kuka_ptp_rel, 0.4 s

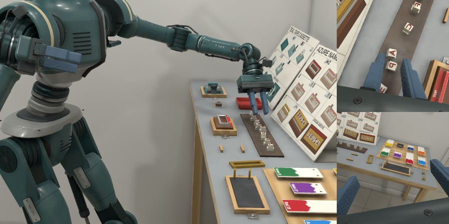R joints -8 32 73 142 -73 90 -38, 290 -345 315, 82 52 -24, 57 -72 39, 110. L joints 56 59 -59 82 -82 58 -42, 567 306 70, 37 -50 -79, -80 -60 0, 26. Torso joints 411. Base. Camera 930 -1292 554, -38 88 -29, 91 40 3

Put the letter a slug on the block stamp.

L: PTP_REL {A1 -0.44, A2 -2.17, A3 -0.59, A4 -1.82, A5 -1.01, A6 -1.13, A7 -0.25}
